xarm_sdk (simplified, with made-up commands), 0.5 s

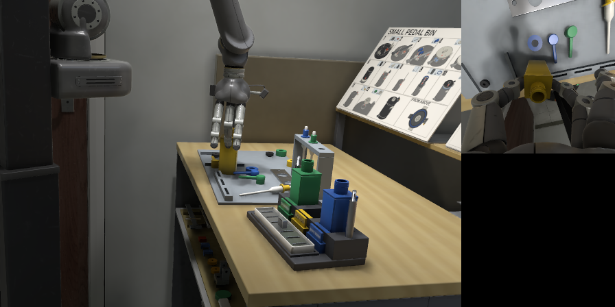R 473 -92 932, -2 -2 -100, -73 -69 3, 44, tips 0 -36 175, 30 111 168, 0 32 178, -30 111 167. Base. Camera -450 -1146 1234, 64 73 -24, 76 -65 6
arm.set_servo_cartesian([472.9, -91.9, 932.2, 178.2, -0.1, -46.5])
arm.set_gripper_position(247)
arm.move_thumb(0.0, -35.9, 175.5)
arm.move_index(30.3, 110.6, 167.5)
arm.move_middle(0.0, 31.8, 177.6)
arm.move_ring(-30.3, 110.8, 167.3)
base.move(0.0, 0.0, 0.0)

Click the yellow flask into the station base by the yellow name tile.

arm.set_servo_cartesian([465.2, -117.6, 977.1, 178.3, -0.2, -50.0])
arm.set_gripper_position(164)
arm.move_thumb(0.0, -23.5, 172.6)
arm.move_index(30.3, 95.3, 176.0)
arm.move_middle(0.0, 12.8, 172.5)
arm.move_ring(-30.3, 94.5, 175.8)
